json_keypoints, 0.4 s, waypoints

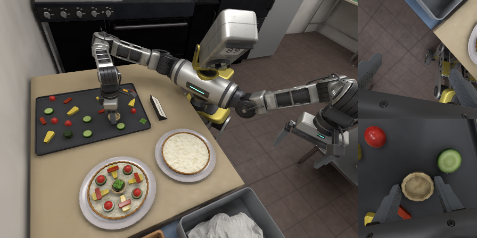R 396 -234 22, 0 0 -100, 74 67 0, 54. L 292 413 235, 0 0 -100, 0 -100 0, 110. Base. Camera 772 235 675, -61 -27 -74, -54 83 14
{"right": {"points": [395.2, -233.7, 142.3, 368.2, -259.1, 22.2, 423.1, -209.1, 22.3]}, "left": {"points": [291.3, 412.7, 354.8, 291.6, 347.9, 234.7, 291.4, 477.9, 234.8]}, "base": [0.0, 0.0, 0.000]}

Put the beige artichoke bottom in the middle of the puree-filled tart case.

{"right": {"points": [395.5, -233.7, 140.1, 370.8, -257.0, 20.0, 421.3, -211.0, 20.1]}, "left": {"points": [291.4, 412.8, 354.7, 291.7, 347.9, 234.6, 291.5, 477.9, 234.8]}, "base": [-0.1, 0.0, 0.000]}
